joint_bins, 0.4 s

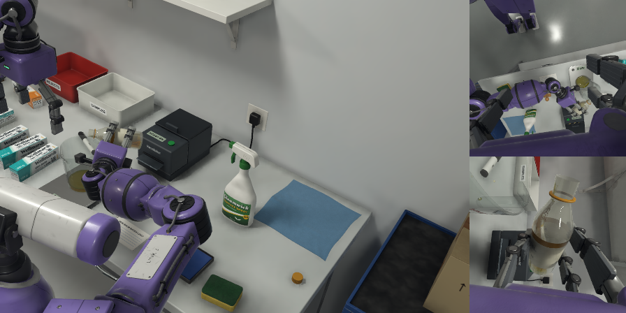R joints 120 16 -93 81 -2 -58 -149, 696 352 191, 84 53 -8, 19 -16 97, 53. L joints 39 141 30 99 -30 110 -138, 344 229 476, 0 0 -100, 0 100 0, 128. Torso joints 419. Camera -159 -561 1071, 69 41 -60, 57 -81 11

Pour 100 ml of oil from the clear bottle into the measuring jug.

118 131 148 130 144 139 149 86 128 128 128 128 128 128 128 255 128
